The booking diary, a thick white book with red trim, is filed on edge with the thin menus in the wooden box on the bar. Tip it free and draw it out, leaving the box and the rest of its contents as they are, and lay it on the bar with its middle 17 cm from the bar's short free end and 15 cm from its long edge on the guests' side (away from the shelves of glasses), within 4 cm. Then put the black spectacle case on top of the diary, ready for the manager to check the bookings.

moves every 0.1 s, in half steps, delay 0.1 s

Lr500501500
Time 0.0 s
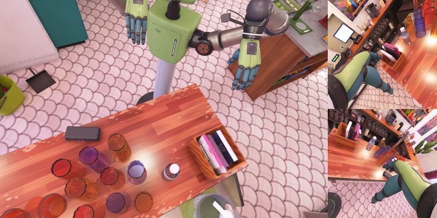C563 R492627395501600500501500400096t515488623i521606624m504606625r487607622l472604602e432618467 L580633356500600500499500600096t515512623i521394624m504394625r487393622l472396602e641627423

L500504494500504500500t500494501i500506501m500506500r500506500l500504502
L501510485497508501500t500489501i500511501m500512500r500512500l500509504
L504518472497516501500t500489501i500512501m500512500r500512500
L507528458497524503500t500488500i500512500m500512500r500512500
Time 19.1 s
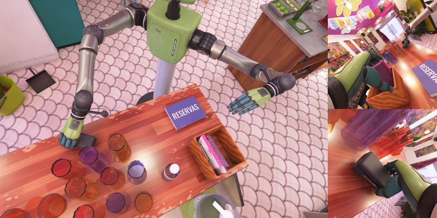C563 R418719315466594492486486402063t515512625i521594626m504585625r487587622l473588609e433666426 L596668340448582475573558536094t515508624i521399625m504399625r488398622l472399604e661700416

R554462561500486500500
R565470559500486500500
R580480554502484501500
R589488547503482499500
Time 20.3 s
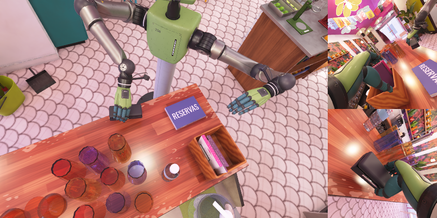C563 R473708346471593480523487404063t515512625i521594626m504585625r487586622l473588609e428642442 L596668340448582475573557536094t515508624i521399625m504399625r488398622l472399604e661700416

R604502518500488500500
R601504515500490500500
R604504514501488498500
R601504515501488498500t500529494i500488501m501487498r500497500e558492471
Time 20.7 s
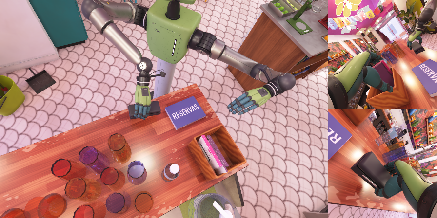C563 R496709350473594478532487406063t515512625i521594626m504585625r487586622l473588609e437640436 L596668340448582475574557536094t515508624i521399625m504399625r488398622l472399604e661700416

R603504516500490500500
R601504515500490500500
R604504514500488500500e554516465
R604506514500488500500e542544456
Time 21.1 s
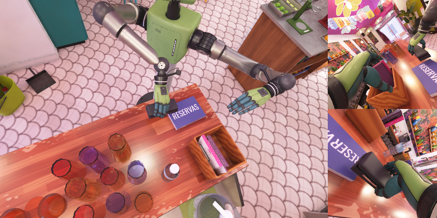C563 R518710353475594476539487409063t515512624i521594626m504585625r487586622l473588609e450638430 L596668340448582475574557536094t515508624i521399625m504399625r488398622l472399604e661700416

R601504515501490498500e536566450
R601506515501490498500e541576449
R587510512498490499500e542572456
R575516511498492499500e541568464
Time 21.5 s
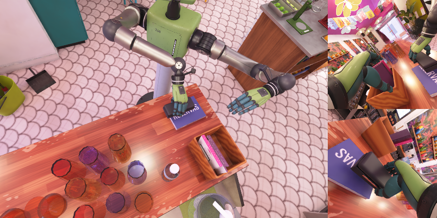C563 R541711356477594474547487413063t515512624i521594626m504585625r487586622l473588609e460651420 L596668340448582475574557536094t515508624i521399625m504399625r488398622l472399604e661700416

R553522507e531562473
R536528505e523556479
R520526503e513538488
R510522502500498500500
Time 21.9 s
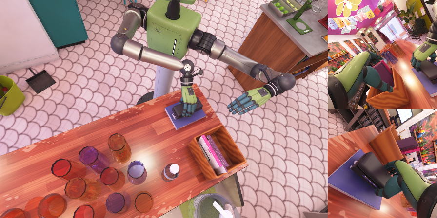C563 R551716357478594473549487414063t515512624i521594626m504585625r487586622l473588609e467664413 L596668340448582475574557536094t515508624i521399625m504399625r488398622l472399604e661700416

R502514501
R500508500
hold
hold
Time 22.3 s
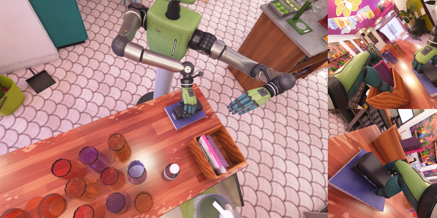C563 R552719357478594473549487414063t515512624i521594626m504585625r487586622l473588609e468667412 L596668340448582475573557536094t515508624i521399625m504399625r488398622l472399604e661700416

hold
R502502501
R500504500
R500508500e499512497
R500508500e500522496
R500508500e500526496
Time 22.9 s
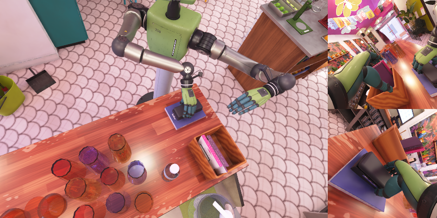C563 R552720357478594473550487414063t515512624i521594626m504585625r487586622l473588609e468668412 L596668340448582475573557536094t515508624i521399625m504399625r488398622l472399604e661700416

R500504500e499522497
hold
R500502500
hold
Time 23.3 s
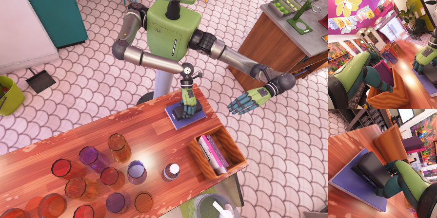C563 R552721357478594473550487414063t515512624i521594626m504585625r487586622l473588609e467672412 L596668340448582475573557536094t515508624i521399625m504399625r488398622l472399604e661700416

hold
Rt500515498i500494500m500493499r500498500
Rt501500500i500499500m500499500r500499500
Rt500499500i500501500m500501500r500501500l500501500
Rt500499500i500502501m500502500r500502500l500502500
Rt500499500m500502500r500503500l500503499
Rt500498500m500503500r500503500l500503499
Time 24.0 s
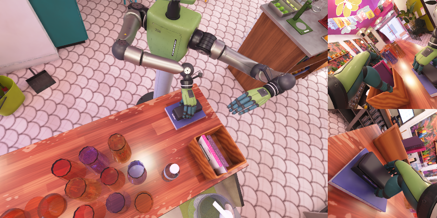C563 R552721357478594473550487414068t515509624i521596626m504587625r487588622l472589609e468672412 L596668340448582475573557536094t515508624i521399625m504399625r488398622l472399604e661700416

Rt501488500i500507499m500508500r500508500l500507497
Rt501481499i500508498m500511500r500511500l500507497
Rt501480498i500509497l500507497
Rt502484498i500503499l499506497
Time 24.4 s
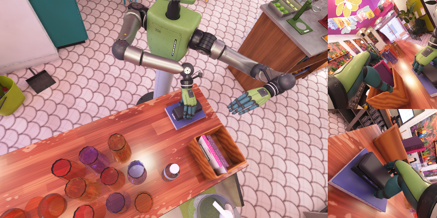C563 R552721357478594473550487414083t514501625i521603625m504595625r487596622l473593608e467672412 L596668340448582475573557536094t515508624i521399625m504399625r488398622l472399604e661700416

Rt502491498
Rt502497500l499505498
Rt500506502
Rt500508502
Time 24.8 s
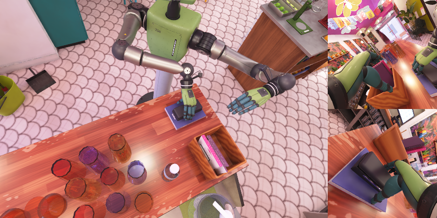C563 R552721357478594473550487414096t516485622i521604625m504599625r487600622l473596607e467672412 L596668340448582475573557536094t515508624i521399625m504399625r488398622l472399604e661700416

R500496500t499509502
R500488500t500508501i500503499
R500474500t500504500i500502499
R500458500t499500500
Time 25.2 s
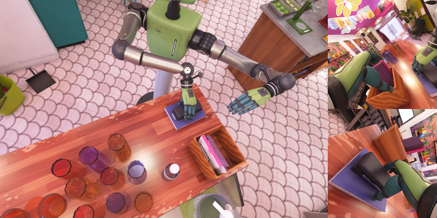C563 R552720357478594473550487414092t515495624i521604625m504599625r487600622l472599605e467672412 L596668340448582475573557536094t515508624i521399625m504399625r488398622l472399604e661700416

R496442505t500498500i500499501
R493432512i500498501e495446513
R490426520i500496501e492426521
R487416529e489404534
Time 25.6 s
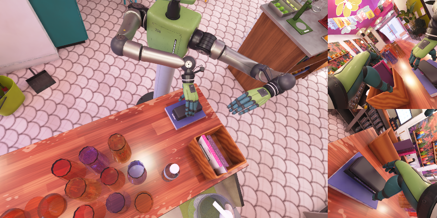C563 R551709358478594473550487414093t515495624i521605625m504599625r487600622l472599605e467664413 L596668340448582475573557536094t515508624i521399625m504399625r488398622l472399604e661700416

R484418537i500497500e487398544
R481418538i500498500e487400551
R486436531e492424544
R490452522
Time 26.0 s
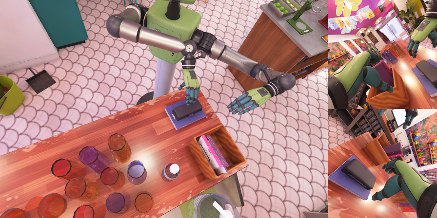C563 R548691366478594472549486414090t515494624i521600625m504599625r487600622l472599605e464643422 L596668340448582475573558536094t515508624i521399625m504399625r488398622l472399604e661700416

R493474512
R497490503
R500498500
hold
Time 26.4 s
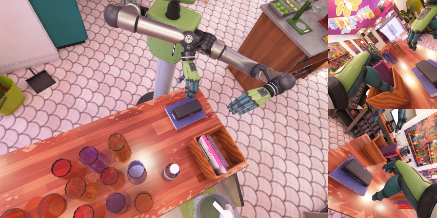C563 R547684369478594472549486414090t515494624i521599625m504599625r487600622l472599605e463637426 L596668340448582475573557536094t515508624i521399625m504399625r488398622l472399604e661700416

hold
hold
hold
hold
